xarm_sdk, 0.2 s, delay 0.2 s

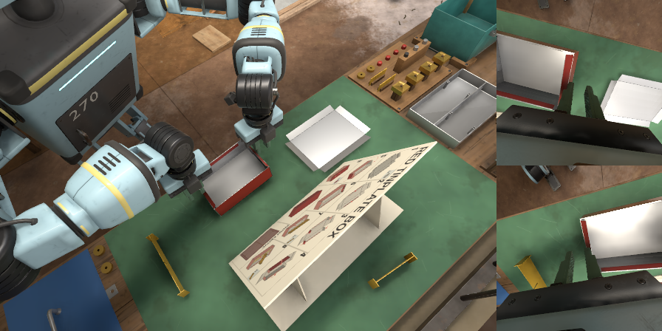R 439 -75 80, -1 -2 -100, 39 92 -2, 21. L 523 120 87, 0 2 -100, 39 92 2, 21. Base. Camera 767 -234 725, -33 39 -86, 85 51 -10
right.set_servo_cartesian([439.4, -75.1, 79.6, -178.6, 0.2, 156.9])
right.set_gripper_position(164)
left.set_servo_cartesian([522.9, 120.3, 86.7, 178.9, -0.5, 157.0])
left.set_gripper_position(165)
base.move(0.0, 0.0, 0.0)

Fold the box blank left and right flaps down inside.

right.set_servo_cartesian([440.3, -72.6, 79.7, -179.5, 0.2, 157.0])
right.set_gripper_position(178)
left.set_servo_cartesian([520.7, 115.4, 70.1, 179.7, -0.5, 156.7])
left.set_gripper_position(178)
base.move(-0.1, 0.1, 0.0)
